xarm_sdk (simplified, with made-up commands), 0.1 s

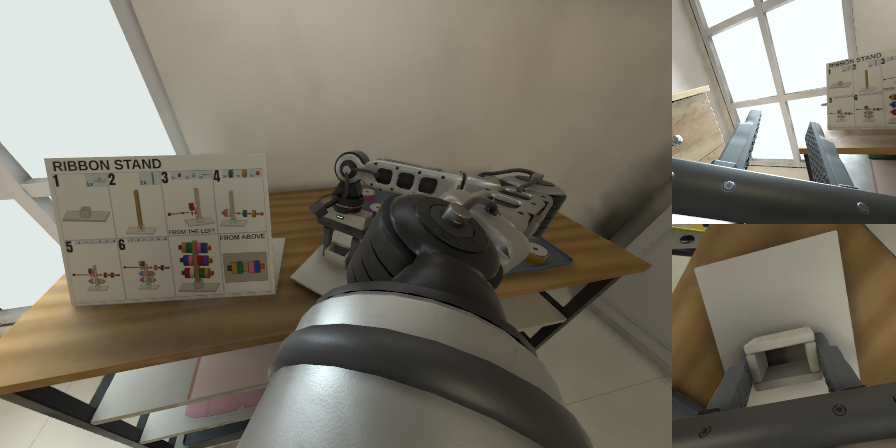R 188 -445 44, 5 25 -97, 98 -21 0, 57. L 374 248 242, 76 -64 14, -52 -72 -45, 46. Base. Head -71 37. Camera 69 -84 423, 26 -76 -60, -94 -33 0
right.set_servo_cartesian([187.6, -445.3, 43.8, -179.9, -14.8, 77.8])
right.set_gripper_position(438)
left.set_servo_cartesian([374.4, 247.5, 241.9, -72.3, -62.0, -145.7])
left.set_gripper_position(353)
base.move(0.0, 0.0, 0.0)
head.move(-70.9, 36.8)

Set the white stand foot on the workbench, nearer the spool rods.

right.set_servo_cartesian([187.5, -445.4, 43.4, -180.4, -15.1, 77.9])
right.set_gripper_position(357)
left.set_servo_cartesian([373.9, 248.6, 241.8, -72.1, -62.0, -145.9])
